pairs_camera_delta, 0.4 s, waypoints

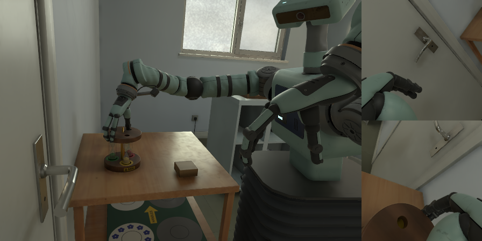R -188 40 768, -8 94 33, -41 27 -87, 76, tips 13 -6 104, 18 83 106, 4 82 105. L 135 47 333, -7 95 29, 99 5 10, 81, tips 13 10 103, 18 -89 104, 3 -90 105. Base. Camera 384, 8 -96 -29

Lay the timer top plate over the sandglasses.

R: position x=-1 y=+3 z=+1 rotation rx=-0.1 ry=+0.1 rz=+0.1 grip=-13 thumb thumb_x=+0 thumb_y=+3 thumb_z=+0 index index_x=+0 index_y=-1 index_z=+0 middle middle_x=+0 middle_y=-1 middle_z=+0 | base forward=+0 left=+0 turn_left=+0.0
